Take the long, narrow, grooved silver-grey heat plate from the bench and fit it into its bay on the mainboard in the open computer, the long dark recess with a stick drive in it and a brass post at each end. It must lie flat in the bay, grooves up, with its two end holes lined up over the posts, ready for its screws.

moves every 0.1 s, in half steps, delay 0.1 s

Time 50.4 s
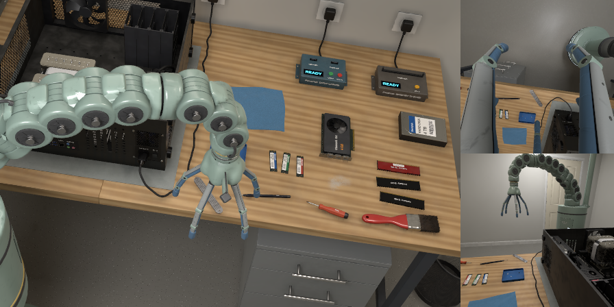C551 R527809455500600500437500578182t500400692i595469692m559581692r441581692l405469692e479712447

hold
Ri504499499l496499499
Ri515495493l485495493
Ri527491486l473491486
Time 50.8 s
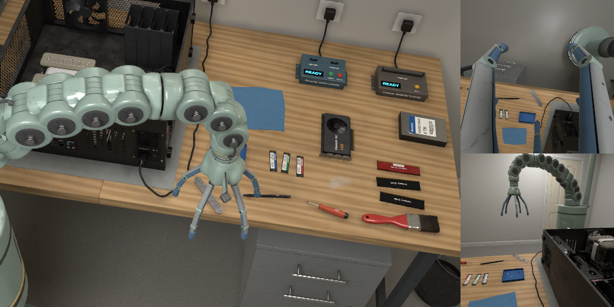C551 R527809455500600500437500578182t500400692i598468691m559581692r441581692l402468691e479712447

Ri530490483l470490483
Ri525492483l475492483
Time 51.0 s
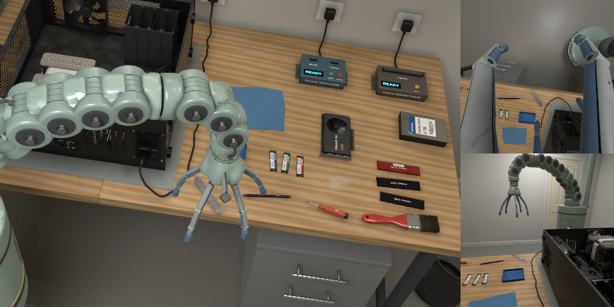C551 R527809455500600500437500578182t500400691i617462681m559581692r441581692l383462681e479712447

Ri516495487l484495487
hold
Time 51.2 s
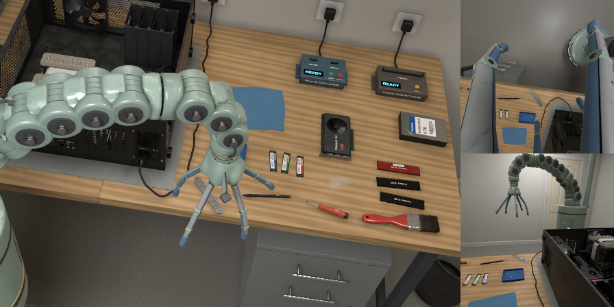C551 R527809455500600500437500578182t500400691i633457671m559581692r441581692l367457671e479712447

hold
R500500500500502500500
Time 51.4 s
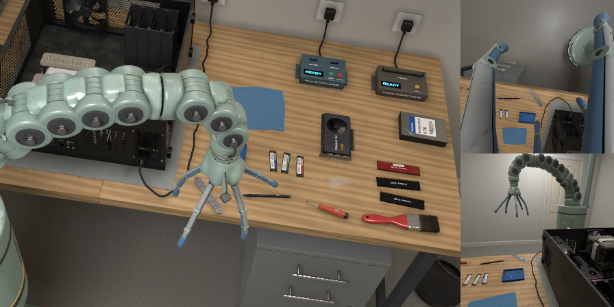C551 R527809455500600500437500578182t500400692i638455666m559581692r441581692l362455666e479712447

R501502503500510500500t500506500m497495500r503495500
R501506507500520500500t500512500m493491500r507491500
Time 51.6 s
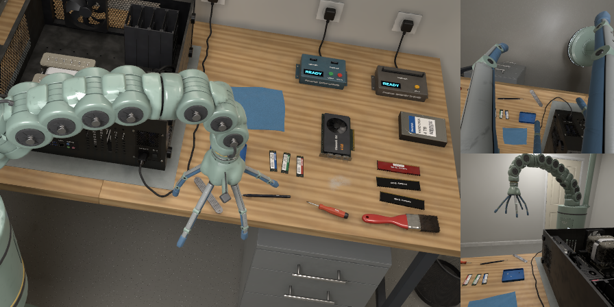C551 R527809455500600500439500579182t500400692i638455665m559581692r441581692l362455665e479712447

R503510513500534500500t500511500m493491500r507491500
R503512515500546500500t500508500m494491500r506491500
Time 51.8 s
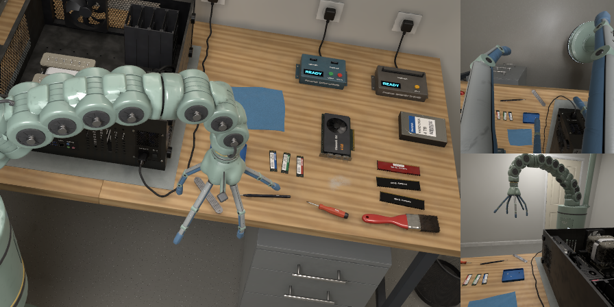C551 R527810456500600500446500584168t500410692i638455665m553573692r447573692l362455665e479713448

R504514518500554500500t500506500m494491500r506491500
R503516520500560500500t500505500m494491500r506491500
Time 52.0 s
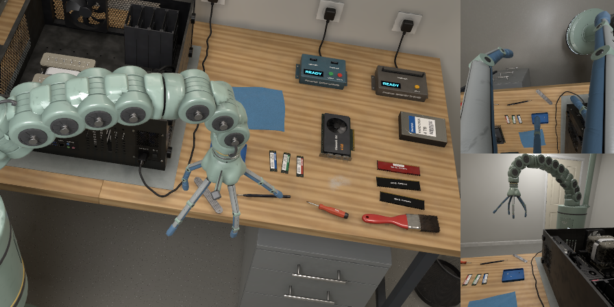C551 R527811458500600500463500593157t500414692i638455665m549568692r451568692l361455665e479714449

R505516521501562498500t500506500m494491500r506491500
R505516521499564497500t500507500m494491500r506491500
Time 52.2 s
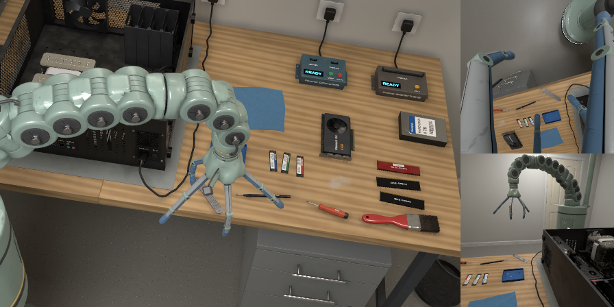C551 R528813460500600500485500599144t500418692i638455665m545562692r455562692l361455665e480715450

R505516521498564499500t500508500m494491500r506491500
R506518519500564500500t500508500m493491500r507491500
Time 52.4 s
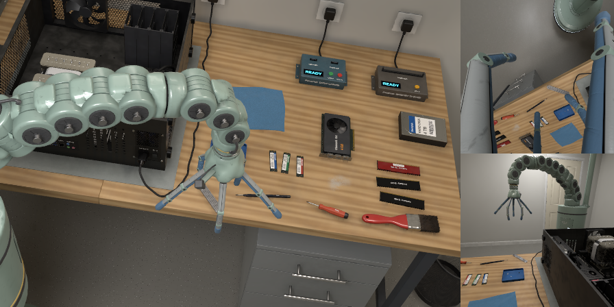C551 R528815462500600499508501600131t500423692i638455665m541556692r459556692l361455665e480717452

R506518519501562498500t500509500m493491500r507491500
R504516518501562498500t500509500m493491500r507491500
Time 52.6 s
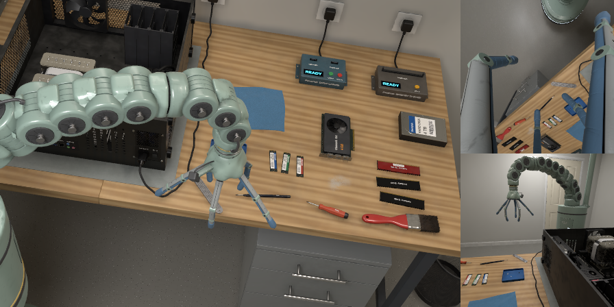C551 R529817464500600499531500595118t500429692i638455665m537550692r463550692l361455665e481719454

R505516521500564500500t500509500m493491500r507491500
R507516522500564500500t500509500m493490500r507490500
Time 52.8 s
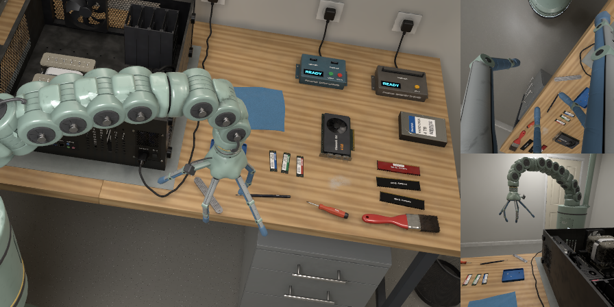C551 R529818466500600499552500585104t500435692i639455665m532544692r468544692l361455665e481720456

R505516521501564498500t500509500m493490500r507490500
R502518519501564498500t500509500m493490500r507490500
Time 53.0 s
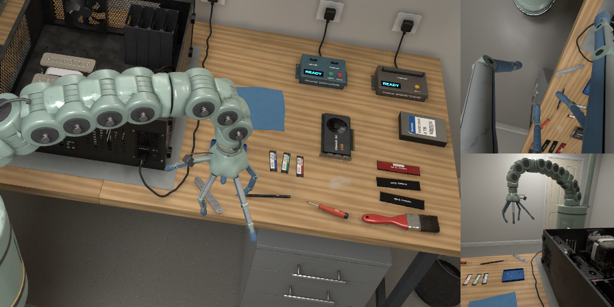C551 R530820469500600499571500571090t500441692i639455665m528538692r472538692l361455665e482723458

R503518520500562500500t500511500m493490500r507490500
R505518521500562500500t500512500m493490500r507490500
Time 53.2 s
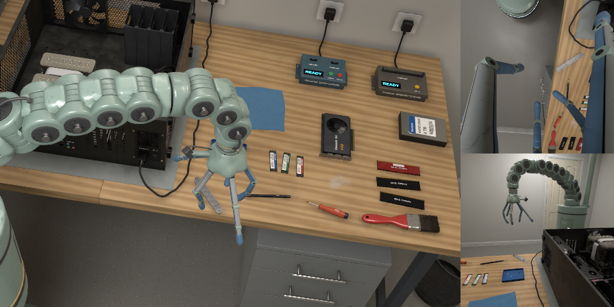C551 R530822470500600499585500552075t500447692i639455665m523532692r477532692l361455665e482725459

R505516521498564499500t500512500m497495500r503495500
R503516520500564500500t500512500m497496500r503496500
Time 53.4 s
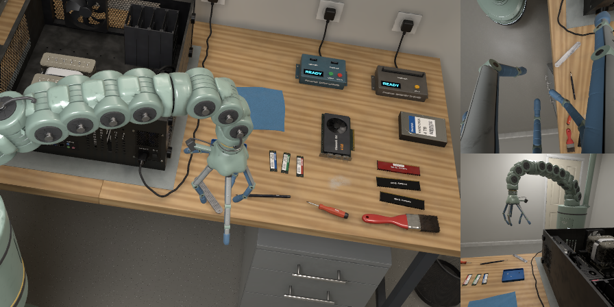C551 R531824473500600499595500531059t500456692i639455665m519526692r481526692l361455665e483728462

R505518521500564500500t500513500
R507518522500564500500t500505499i499500501m496495499r504495499l501500501
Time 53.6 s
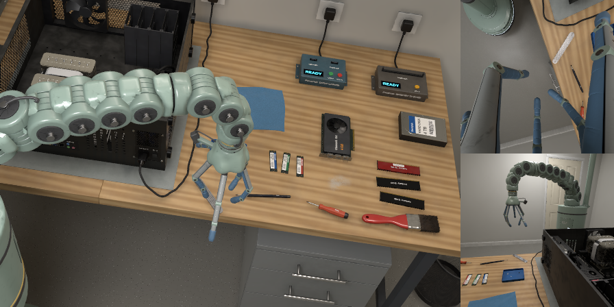C551 R531825475500600499600501508052t500464692i639455665m518524692r482524692l361455665e483730464

R505518521500562500500t500516495i494502505m491487495r509487495l506502505
R505516521498562499500t500503499i499500500m499499499r501499499l501500500
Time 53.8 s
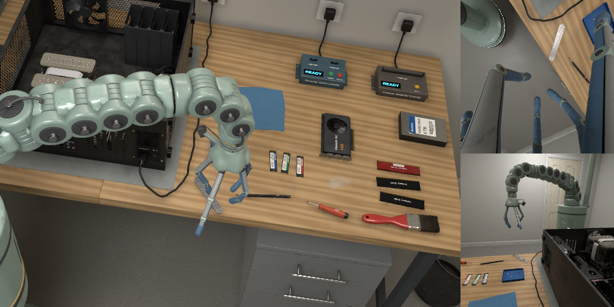C551 R532827477499600499599501484043t500469691i638455666m515521691r485521691l362455666e484735466

R504518518498564499500t500500501i502499498m504505501r496505501l498499498
R505516521500564500500e504534513
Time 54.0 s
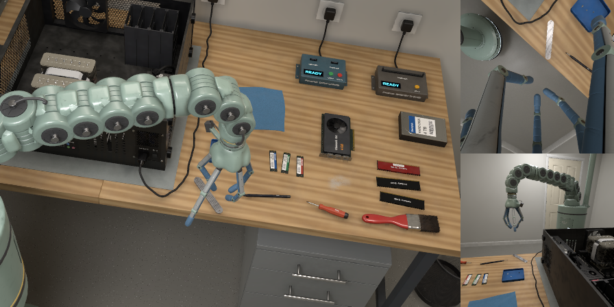C551 R532829479499600498592500462033t500475690i636456668m513518690r487518690l364456668e484739469

R502518521500562500500t500498501e507522508
R505518521500562500500e508518502
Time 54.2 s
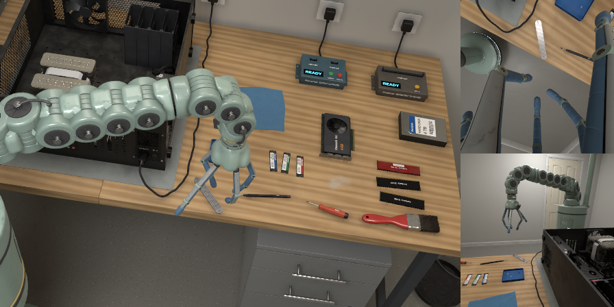C551 R533831481498600499581501441044t500472691i639455665m517523691r483523691l361455665e484743471

R504516522500564500500e506524505
R502516521501564498500e504520509
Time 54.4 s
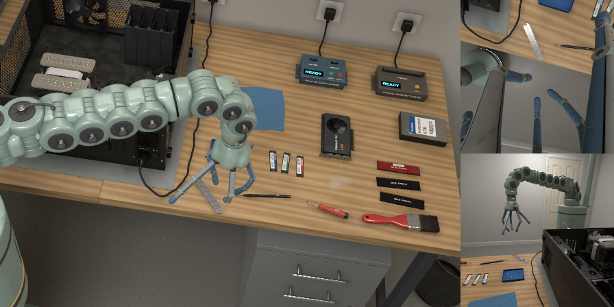C551 R533833484498600499565500424045t500471691i639455665m517523691r483523691l361455665e485745472

R501520521500564500500e505518503
R500518522500564500500e506516501
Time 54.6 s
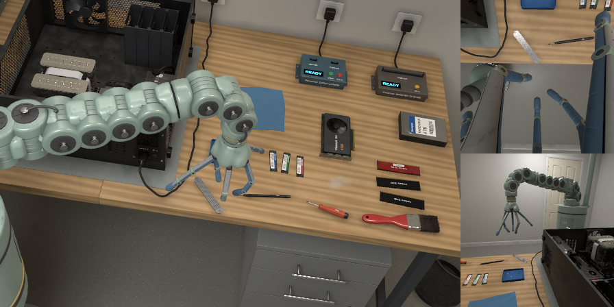C551 R533835486498600499545500411045t500471691i639455665m517523691r483523691l361455665e486748473

R501516525500564500500e504512505
R495520527500564500500e503516504
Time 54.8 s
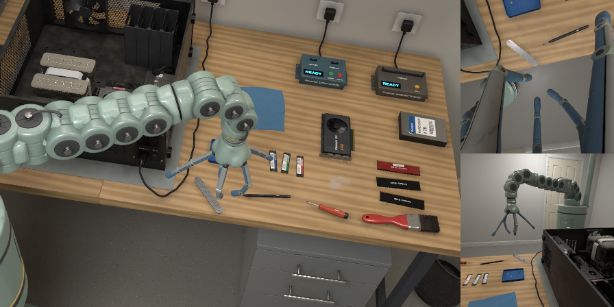C551 R533837489498600499523500403045t500471691i639455665m517523691r483523691l361455665e487750473

R494518529501564498500e498512508
R489524526502562501500e493518514
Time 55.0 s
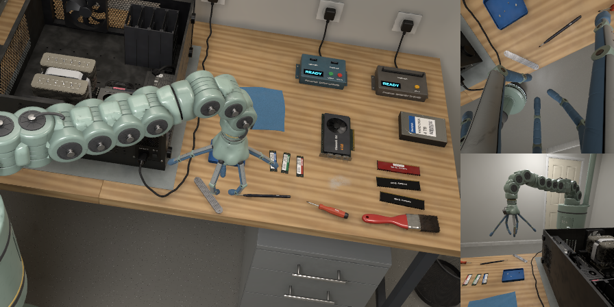C551 R533838492498600499500499400045t500471691i639455665m517523691r483523691l361455665e487752474

R485518533502562501500e489512521
R485518533500564500500
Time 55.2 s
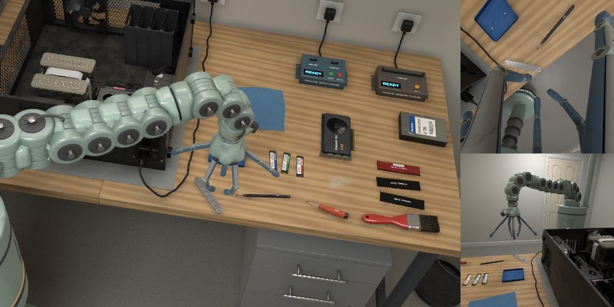C551 R532840495498600501477500403045t500471691i639455665m517523691r483523691l361455665e486755475

R482526536500564500500
R480524539500562500500
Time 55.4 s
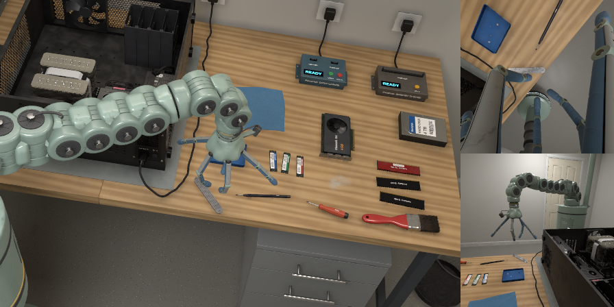C551 R530843498498600501455500411045t500471691i639455665m517523691r483523691l361455665e485756478

R480520535500556500500
R485516528500548500500
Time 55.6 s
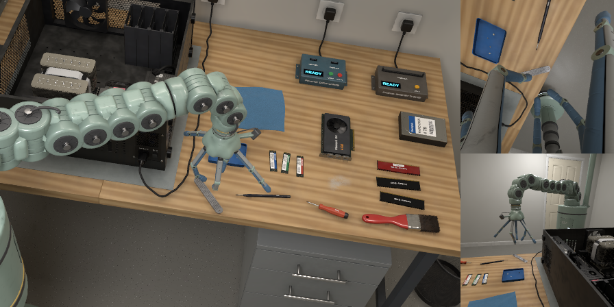C551 R528845502498600501436500423045t500471691i639455665m517523691r483523691l361455665e483757481

R488510523500534500500
R494506512501522498500
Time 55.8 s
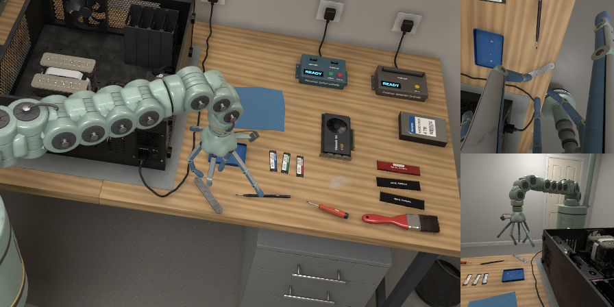C551 R526847505498600502424499435045t500471691i639455665m517523691r483523691l361455665e482758484

R496502507501510498500
R499500502
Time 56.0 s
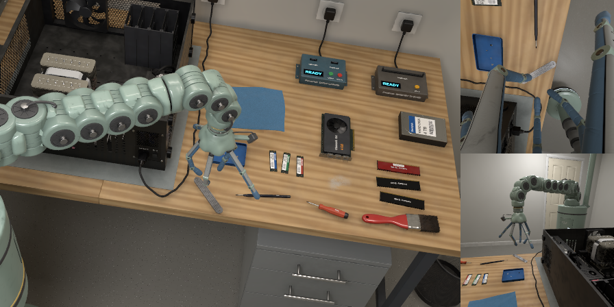C551 R525847507498600502420500440045t500471691i639455665m517523691r483523691l361455665e481757485

hold
hold
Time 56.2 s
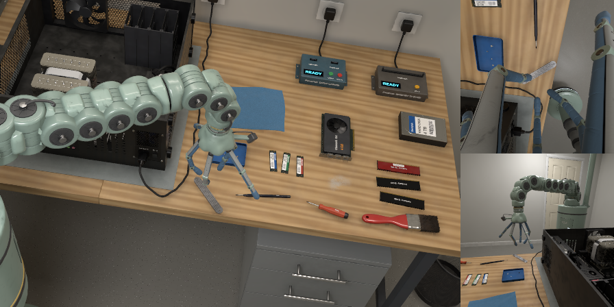C551 R525848507499600502420500440045t500471691i639455665m517523691r483523691l361455665e480757485

hold
R500510500e500510500
R500528500e503528499
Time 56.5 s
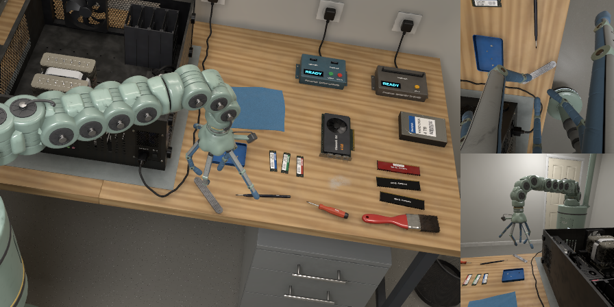C551 R525848507499600502420500440045t500471691i639455665m517523691r483523691l361455665e480756485

R500544500e503544499
R500550500e500550500
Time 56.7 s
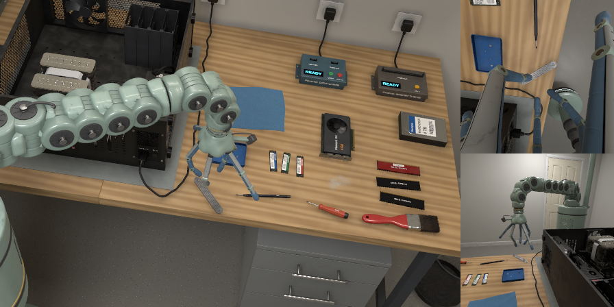C551 R525850507499600502420500440045t500471691i639455665m517523691r483523691l361455665e480759485

R500550500e500550500
R500544500e500546500
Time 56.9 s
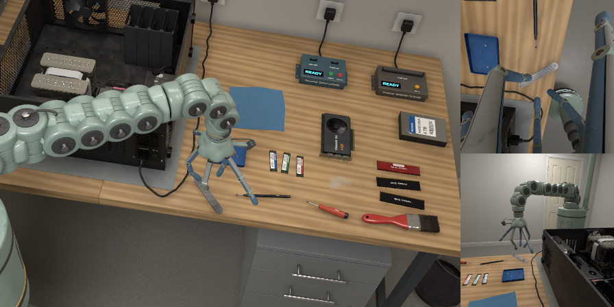C551 R525856507499600502420500440045t500471691i639455665m517523691r483523691l361455665e480765485

R500532500e499532502
Re499512502
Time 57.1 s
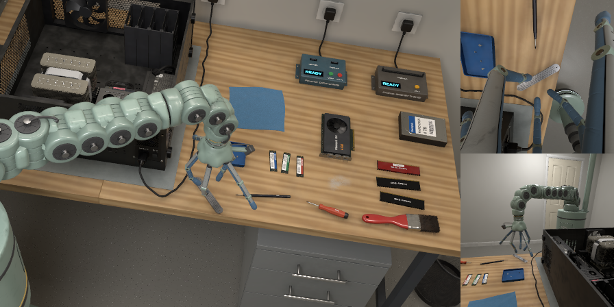C551 R526861507499600502420500440045t500471691i639455665m517523691r483523691l361455665e480770485

hold
R500500500
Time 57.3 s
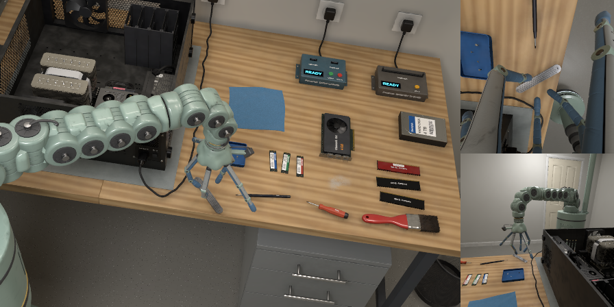C551 R525863507499600502420500440045t500471691i639455665m517523691r483523691l361455665e480771485

hold
hold
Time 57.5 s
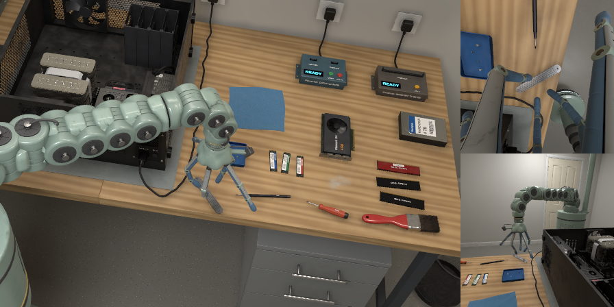C551 R525862507499600502420500440045t500471691i639455665m517523691r483523691l361455665e480771485

R497516501499502502500
R494530504
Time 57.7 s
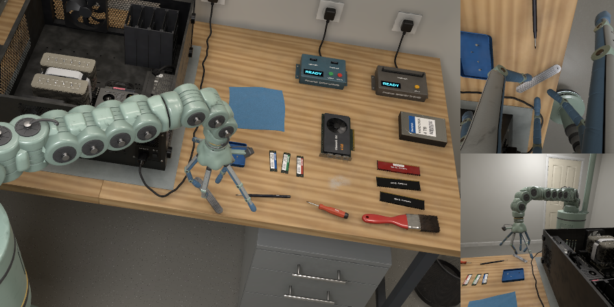C551 R525863507499600502420500440045t500471691i639455665m517523691r483523691l361455665e480771485

R495540504
R497536505
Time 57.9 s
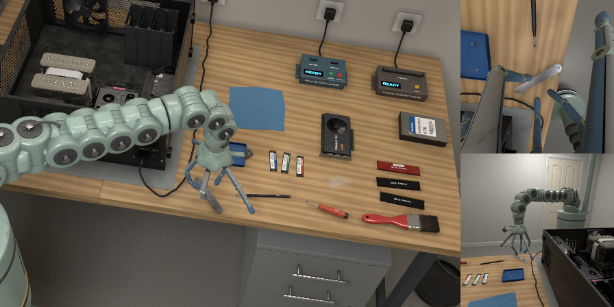C551 R525866507498600502420499441045t500471691i639455665m517523691r483523691l361455665e480775485

R496532503
R494524499500502500500
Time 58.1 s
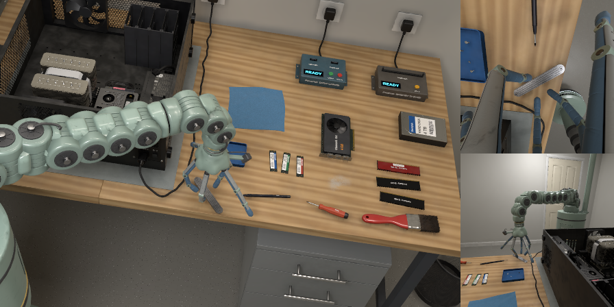C551 R524870507498600502420499441045t500471691i639455665m517523691r483523691l361455665e480778486

R487512491
R482504486499500502500
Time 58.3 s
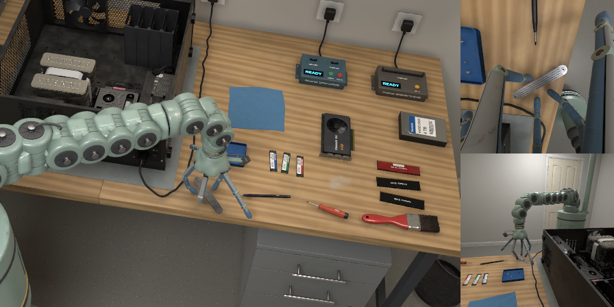C551 R524872507498600502419499441045t500471691i639455665m517523691r483523691l361455665e480779486

R478496486498500504500
R477502484
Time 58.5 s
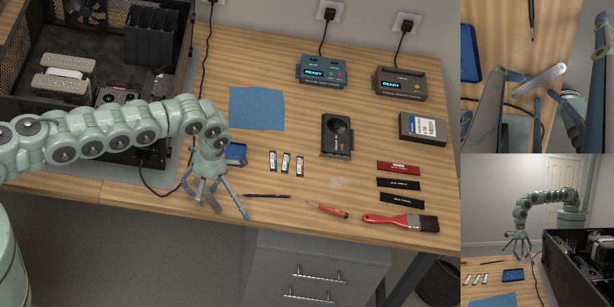C551 R522873506497600502419499441045t500471691i639455665m517523691r483523691l361455665e479775486

R480500487499500502500
R480498490498498504500
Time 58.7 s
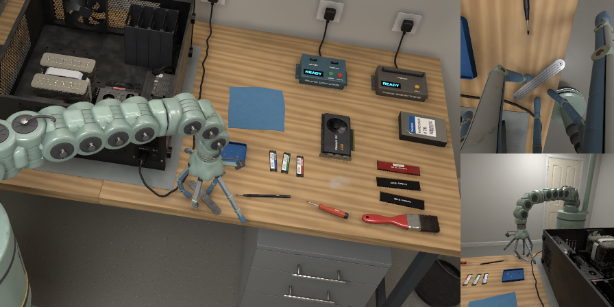C551 R519873504496600501419497441045t500471691i639455665m517523691r483523691l361455665e479773485

R488500492
R499500497
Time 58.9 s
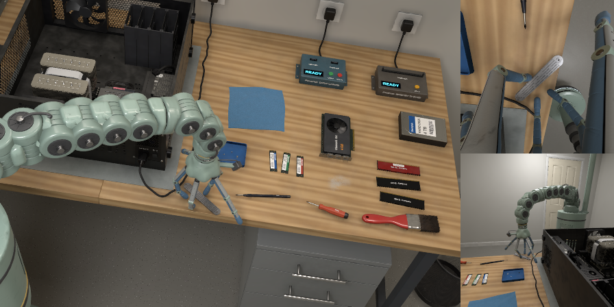C551 R517873503495600500419496441045t500471691i639455665m517523691r483523691l361455665e478770485

R508496502
R515494506499500502500
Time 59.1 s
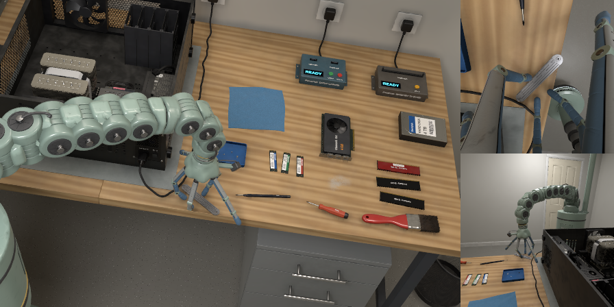C551 R517873503494600500420496441045t500471691i639455665m517523691r483523691l361455665e478770485

R518496500495500504500
R516496499495500504500
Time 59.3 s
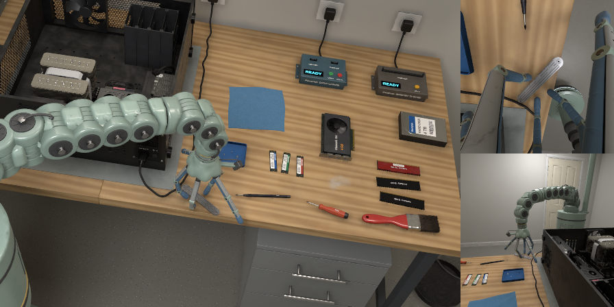C551 R518872503494600500420495441045t500471691i639455665m517523691r483523691l361455665e479772485

Re513530493
R503498499499500502500e508504493
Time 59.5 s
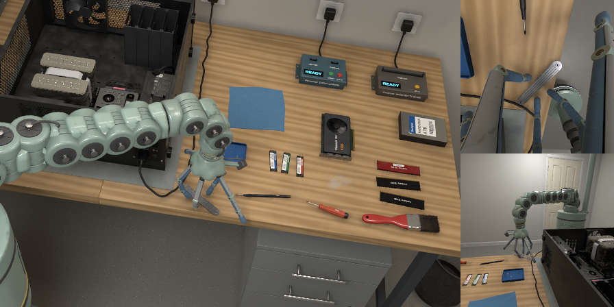C551 R520872503492600498420492441045t500471691i639455665m517523691r483523691l361455665e480778485

Re507502495
hold
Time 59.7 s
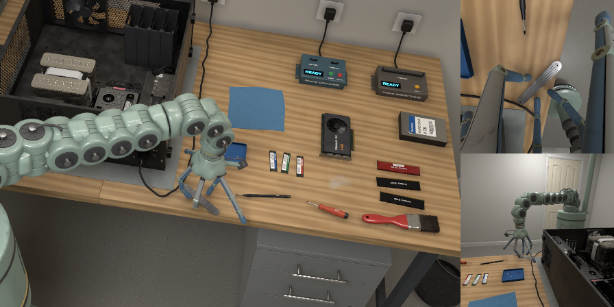C551 R520871503492600497420492441045t500471691i639455665m517523691r483523691l361455665e481779485

hold
R500496500
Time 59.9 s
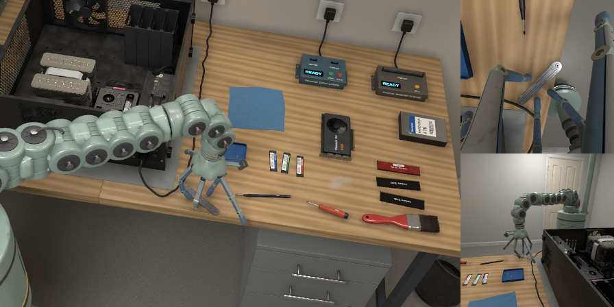C551 R520872503491600497420491441045t500471691i639455665m517523691r483523691l361455665e481780485

hold
R500500500500492500500
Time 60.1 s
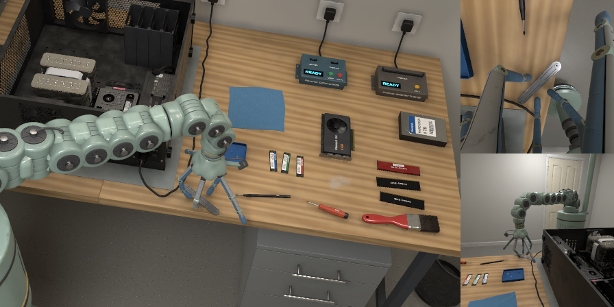C551 R520872503491600497420491441045t500471691i639455665m517523691r483523691l361455665e481779484

R503502499502478501500
R504506500502470501500
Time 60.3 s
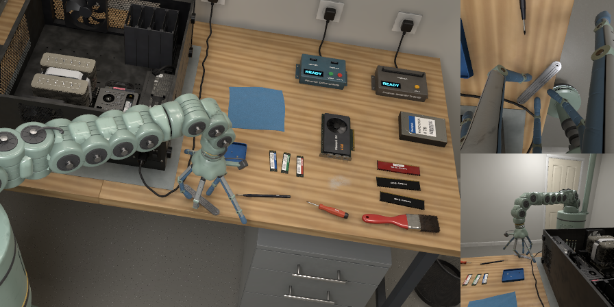C551 R520872503491600497421491439045t500471691i639455665m517523691r483523691l361455665e481779485

R503508499500472500500
R501510498500480500500
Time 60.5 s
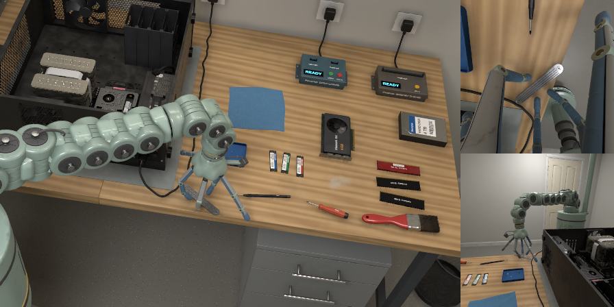C551 R520872503491600497429492431045t500471691i639455665m517523691r483523691l361455665e482781484

R501512498
R501510498
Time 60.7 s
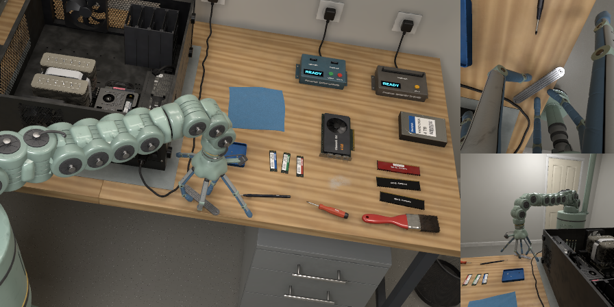C551 R521873502492600496434492425045t500471691i639455665m517523691r483523691l361455665e482781484

R498508499
hold
